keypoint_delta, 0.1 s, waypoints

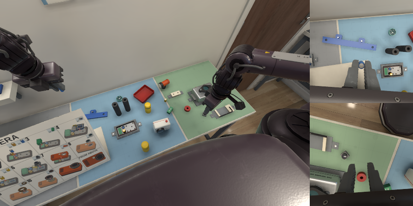R 251 566 326, 0 100 0, -76 0 -65, 22. L -349 391 318, -7 96 29, 98 1 22, 10. Base. Camera 716, 0 84 54, 100 0 0

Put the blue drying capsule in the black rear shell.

R497499500500501501500501501 L496501500497500499506500501 B495489484
